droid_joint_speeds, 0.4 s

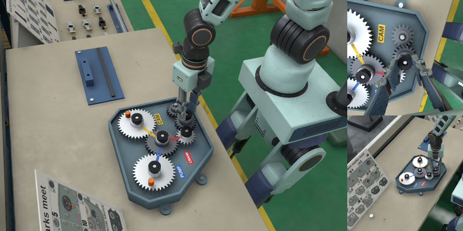R joints -12 9 -20 145 6 26 -127, 299 -32 101, 0 0 -100, -91 -41 1, 31. Torso joints 405. Base. Camera 605 551 828, -27 -60 -75, -94 34 7

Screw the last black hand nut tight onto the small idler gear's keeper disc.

[0.00, 0.00, 0.00, 0.00, 0.00, 0.00, 0.00, 0.66, 0.000, 0.000, 0.000, 0.000]
